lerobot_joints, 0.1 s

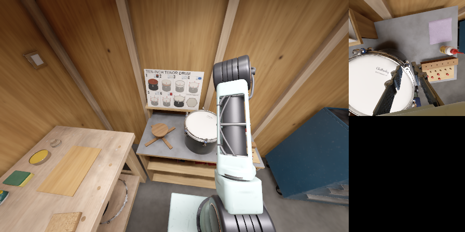R joints -7 50 -32 76 28 62 146, 614 -129 236, 0 0 -100, 8 -100 0, 31. Torso joints 431. Base. Camera 0 144 809, 70 7 -71, 11 -99 0
{"j1.pos": -6.7, "j2.pos": 50.1, "j3.pos": -32.5, "j4.pos": 75.7, "j5.pos": 27.7, "j6.pos": 62.1, "j7.pos": 146.2, "grip.pos": 22, "t1.pos": 430.6, "forward.pos": 0.0, "left.pos": 0.0, "turn_left.pos": 0.0}

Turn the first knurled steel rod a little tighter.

{"j1.pos": -6.8, "j2.pos": 49.0, "j3.pos": -32.7, "j4.pos": 75.3, "j5.pos": 27.0, "j6.pos": 63.4, "j7.pos": 145.8, "grip.pos": 22, "t1.pos": 430.6, "forward.pos": 0.0, "left.pos": 0.0, "turn_left.pos": 0.0}
